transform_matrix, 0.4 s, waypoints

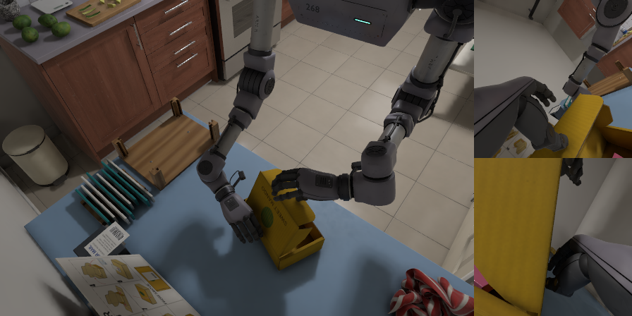R 428 1 64, 13 62 -77, 37 69 62, 13, tips 15 33 125, 22 61 125, 5 60 126, -12 61 121, -31 62 110. L 347 52 237, 25 -54 -80, -32 73 -60, 66, tips 15 -7 124, 24 -88 125, 5 -88 125, -14 -88 122, -37 -88 109. Base. Camera 781 255 963, -48 -41 -78, -59 80 -6
right matrix: -0.918 0.373 0.132 0.428 0.369 0.688 0.625 0.001 0.142 0.623 -0.769 0.064; gripper: 0.013; thumb: 0.015 0.033 0.125; index: 0.022 0.061 0.125; middle: 0.005 0.060 0.126; ring: -0.012 0.061 0.121; little: -0.031 0.062 0.110
left matrix: -0.913 -0.320 0.253 0.347 -0.407 0.735 -0.542 0.052 -0.012 -0.598 -0.801 0.237; gripper: 0.066; thumb: 0.015 -0.007 0.124; index: 0.024 -0.088 0.125; middle: 0.005 -0.088 0.125; ring: -0.014 -0.088 0.122; little: -0.037 -0.088 0.109
base: 0.000 0.000 0.000

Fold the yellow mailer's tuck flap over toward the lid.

right matrix: -0.918 0.373 0.133 0.428 0.370 0.688 0.625 0.001 0.141 0.623 -0.769 0.064; thumb: 0.015 0.033 0.124; middle: 0.005 0.061 0.125; ring: -0.012 0.063 0.122
left matrix: -0.905 -0.353 0.238 0.335 -0.426 0.749 -0.507 0.058 0.001 -0.560 -0.828 0.217; gripper: 0.069; thumb: 0.015 -0.003 0.125; little: -0.036 -0.088 0.109
